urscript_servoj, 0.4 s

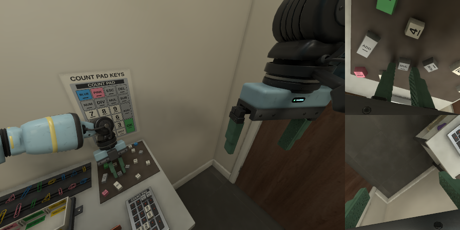R joints 143 44 -70 115 -59 113 -100, 385 -197 305, 0 0 -100, 0 100 0, 110. L joints 130 32 -115 77 -56 78 72, 549 189 27, -30 -22 -93, 59 -81 0, 23. Torso joints 345. Base. Camera 225 -8 472, 87 -8 -49, -9 -100 0
servoj([2.4921, 0.7758, -1.2285, 2.0110, -1.0339, 1.9706, -1.7471]) # right
rq_move(0) # right
servoj([2.2689, 0.5575, -2.0065, 1.3353, -0.9770, 1.3630, 1.2502]) # left
rq_move(202) # left
set_torso([0.345])
set_base([0.000, 0.000, 0.0000])

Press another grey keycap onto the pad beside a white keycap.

rq_move(227) # left
set_base([0.000, 0.000, 0.0001])
